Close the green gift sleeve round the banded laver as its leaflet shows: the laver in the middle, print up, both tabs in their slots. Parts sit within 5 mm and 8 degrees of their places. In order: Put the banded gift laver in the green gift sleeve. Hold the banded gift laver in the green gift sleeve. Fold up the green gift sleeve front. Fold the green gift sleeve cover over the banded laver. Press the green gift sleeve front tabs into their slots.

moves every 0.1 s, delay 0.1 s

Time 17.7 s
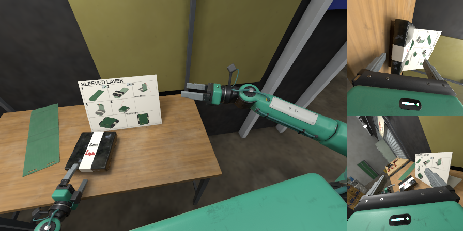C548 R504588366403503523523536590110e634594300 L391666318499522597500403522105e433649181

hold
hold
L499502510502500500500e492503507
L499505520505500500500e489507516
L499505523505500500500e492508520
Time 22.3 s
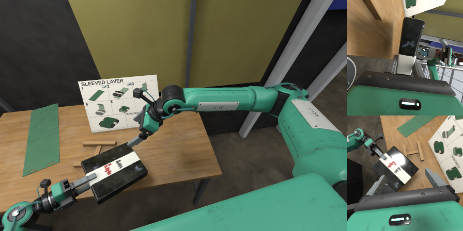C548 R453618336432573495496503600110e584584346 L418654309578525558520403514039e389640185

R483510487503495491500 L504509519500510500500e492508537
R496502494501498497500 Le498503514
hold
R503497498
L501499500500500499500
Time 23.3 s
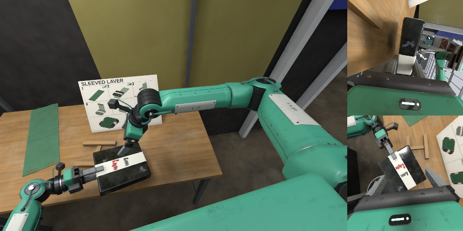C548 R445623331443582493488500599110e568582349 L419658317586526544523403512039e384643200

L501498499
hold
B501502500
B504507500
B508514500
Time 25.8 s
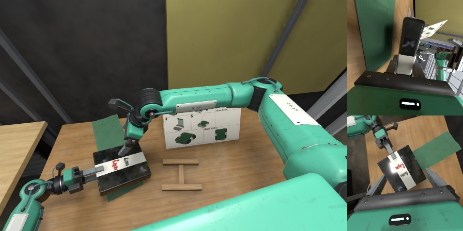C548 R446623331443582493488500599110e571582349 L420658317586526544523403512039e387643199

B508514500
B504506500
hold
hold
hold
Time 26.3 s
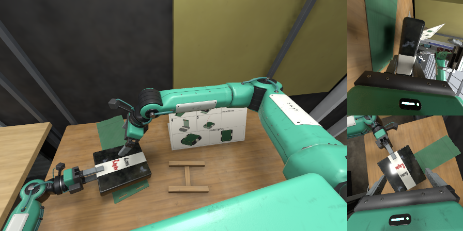C548 R446623331443582493488500599110e569582349 L420658317586526544523403512039e384643200

hold
L503510502499500502500
L507520505498500504500
L507518504498500503500
L504510500499500502540
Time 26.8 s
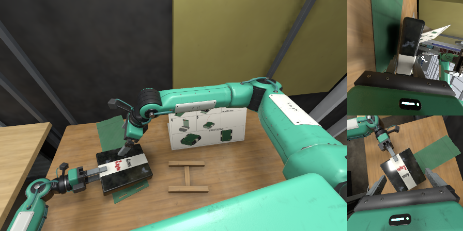C548 R445623332443582493488500599110e568582350 L421664319585530544527405514039e384643201

L501503499500500501540
L500501499500500500540
L501499499500500499520
L501499499
hold
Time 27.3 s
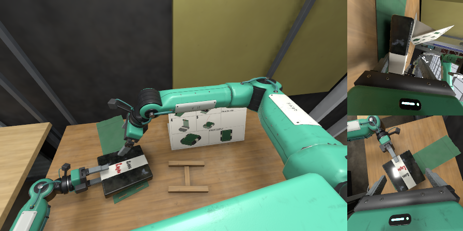C548 R445623332443582494488500599110e568582350 L421666319584531544527405515080e385644202

L501500499500500501500
L501506499497500506500
L501514499495500511500
L498516499494500513500
L496514497493500513500
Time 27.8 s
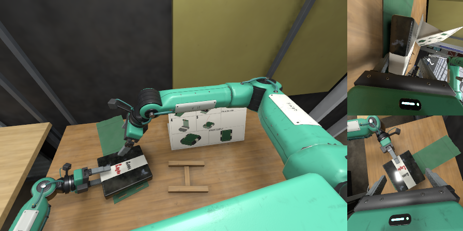C548 R445623332443582494488500599110e568582350 L421670318581542542537409519080e382642202

L493509495493500513500
L491505494494500513500
L490502494495500511500e488492502
L489499495495499509497e490493503
L486490500494497506500e488493507
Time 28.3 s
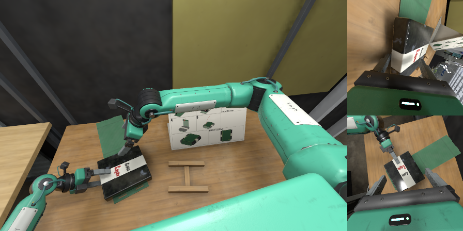C548 R445623332443582494488500599110e568582350 L417675316569563536556422529078e375638203

L483483506492495503500e486493513
L481480510491494502500e486493517
L483480510492494502500e488493518
L490487506495497502500
R502499499 L497495501498499501497
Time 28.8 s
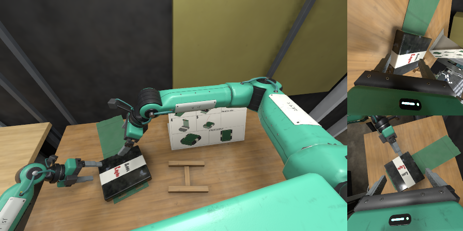C548 R445623332443582493488500599110e568582350 L408667320562571533557430544077e368634209

hold
hold
hold
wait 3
L503498499
hold
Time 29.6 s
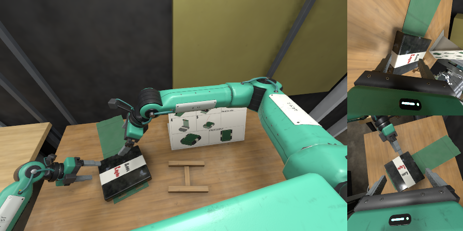C548 R445623332443582493488500599110e569582350 L407666320562572532557431545074e367633210

hold
hold
R504505493 L497501516496496504504
R507511488501499501500 L493502531492492509508
R508514487 L492502538490490511500
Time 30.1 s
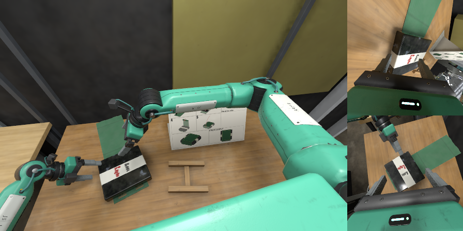C548 R446623331443582494488500599110e569583350 L407666323559574532557434548077e367633213

R508514486500499501496 L491502538490489511503
R508513485500498501500 L490502537491490511500
R508513485501498501496 L491502535491490511504
R507513485501499501500 L491501535490490511500
R507514485500499501500 L491501536490490511504e513496550
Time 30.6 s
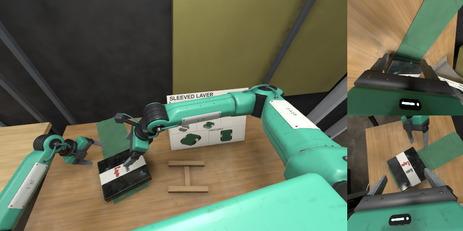C548 R449631323442581493486498599105e572588347 L402668343538589526557456569089e368633238

R508514486500499501500 L491503536491490511500e516494550
R508513486501499501500 L491506535491490511503e517492549
R508513485501498502500 L490512535490490511500
R507514485500498501497 L491519535490490511503
R507514486500499501500 L491526535491490511500
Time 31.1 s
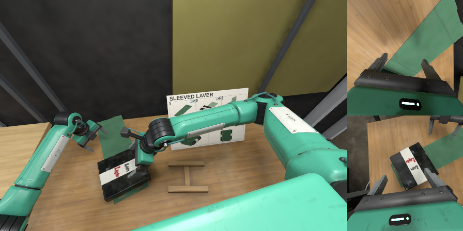C548 R452638317440580493484497599105e576595344 L397671361518597515550478584096e376630264

R507513486501499501497 L492530531492491510500
R508513486501499501500 L495525519495494507500
R508514485501499501500 L499517506
R507513484501498501500e506508495 L502509496501499501500
R506513485e505507495 L505506489
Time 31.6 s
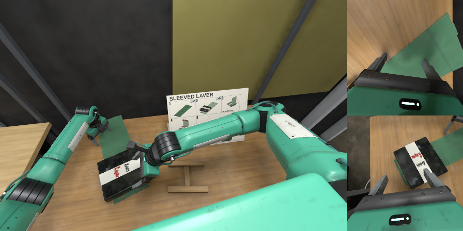C548 R456646309439579492482496598101e579601339 L393684375502600501539498592099e387624281

R506514487500499501500e506509494 L514506476499500500500
R507514486500499501496 L522506463
R508513485501499501500 L527506457
R507513485501499501500 L525506458
R506514486500499501500 L520507468
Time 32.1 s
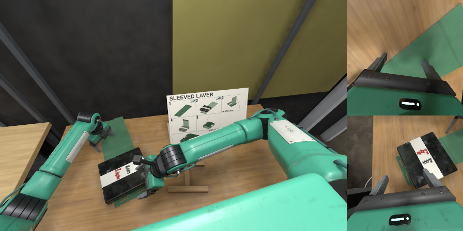C548 R460654302438578492480494598097e582607336 L399684364500600504538497592099e383630271

R506515487500498501500 L512505480
R504514490 L508499492498497499500
R503514492 L504492501498494499490e497493508
R501512493 L501491511499489499500e501490516
R500511494 L499494519499485499492
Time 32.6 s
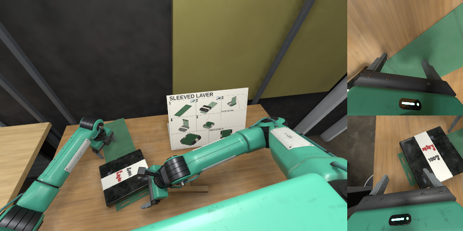C548 R462662296437577491478494597097e584612332 L405683357500600502534498594090e382632266

R499511496501500501500 L500498522498483499500
R499512497 L499498523498482500492e513491525
R498511498 L499498523499481500500e512489525
R497511497 L499498522499481500492e514489524
R498508498 L498498522499482500500e513486525
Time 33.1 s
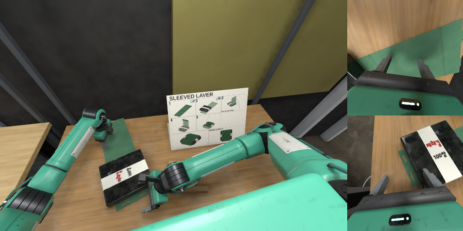C548 R461669294436576491478493597097e584617328 L404682369501600499503501600074e387628278

R500505499 L498498522499482501492e511483526
R501504500 L498498523499482501500e513482527
R501504499 L499498523499482500492
R501503499 L499498523499482500500
R501503499 L499498521499483500500
